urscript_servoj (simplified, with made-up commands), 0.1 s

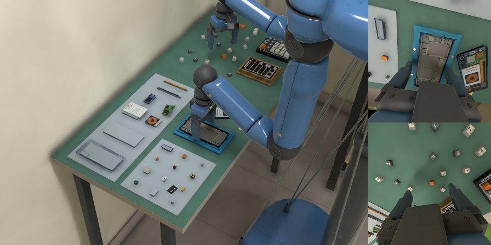R joints 2 26 78 0 -104 28, 589 -235 967, 0 0 -100, -50 -87 0, 94. L joints -8 -5 113 0 -108 13, 396 170 934, 0 0 -100, 8 -100 0, 87. Torso joints 794. Base. Camera -253 1144 2128, 42 -57 -71, -80 -60 0
right: servoj([0.0385, 0.4572, 1.3592, 0.0018, -1.8192, 0.4863])
right: rq_move(0)
left: servoj([-0.1417, -0.0876, 1.9750, 0.0015, -1.8857, 0.2215])
left: rq_move(20)
set_torso([0.794])
set_base([0.000, 0.000, 0.0000])

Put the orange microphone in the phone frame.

right: servoj([0.0379, 0.4578, 1.3584, 0.0015, -1.8190, 0.4868])
left: servoj([-0.0772, -0.0738, 1.9885, 0.0018, -1.9134, 0.1576])
left: rq_move(87)
